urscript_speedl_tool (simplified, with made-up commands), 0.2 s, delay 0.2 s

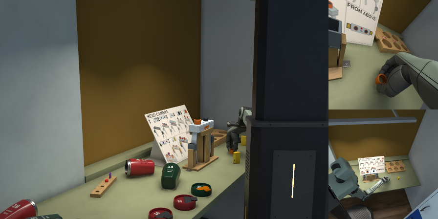R 392 515 1774, 0 100 0, -19 0 98, 28, tips 19 34 148, 31 82 150, 8 81 150, -13 48 76. Base. Camera 1327, 0 16 99, 100 1 0

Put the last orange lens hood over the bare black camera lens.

speedl(in_tool([0.000, -0.001, -0.040, 0.00, 0.00, 0.00]), a=5)
rq_move(226)
set_thumb([0.000, 0.000, 0.000])
set_index([0.000, 0.000, 0.000])
set_middle([0.000, 0.000, 0.000])
set_ring([0.000, 0.005, -0.013])
set_base([0.000, 0.000, 0.00])
